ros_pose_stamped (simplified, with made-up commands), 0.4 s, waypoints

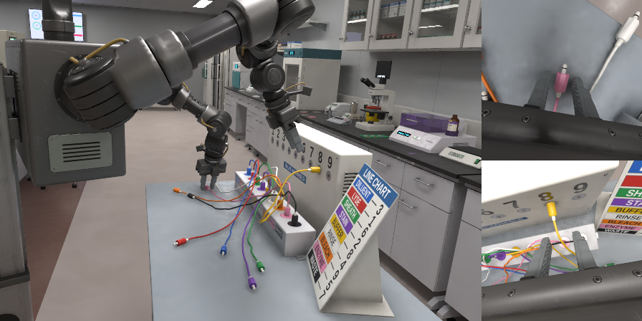R 613 -176 292, 44 -16 -88, -34 -94 0, 32. L 622 332 16, 2 31 -95, 100 -6 0, 32. Base. Camera -117 -952 519, 55 79 -25, 83 -56 5
right_pose: {position: {x: 0.6134, y: -0.1758, z: 0.2918}, orientation: {x: 0.956, y: -0.165, z: 0.239, w: 0.043}}
right_gripper: {position: 0.0322}
left_pose: {position: {x: 0.6225, y: 0.3323, z: 0.0164}, orientation: {x: -0.718, y: -0.678, z: -0.113, w: 0.108}}
left_gripper: {position: 0.0323}
base: {forward: 0.0000, left: 0.0000, turn_left: 0.000}

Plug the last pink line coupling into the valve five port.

right_pose: {position: {x: 0.6135, y: -0.1755, z: 0.2918}, orientation: {x: 0.956, y: -0.165, z: 0.239, w: 0.044}}
left_pose: {position: {x: 0.6227, y: 0.3323, z: 0.0160}, orientation: {x: -0.718, y: -0.678, z: -0.113, w: 0.108}}
left_gripper: {position: 0.0003}
base: {forward: -0.0001, left: 0.0000, turn_left: 0.000}
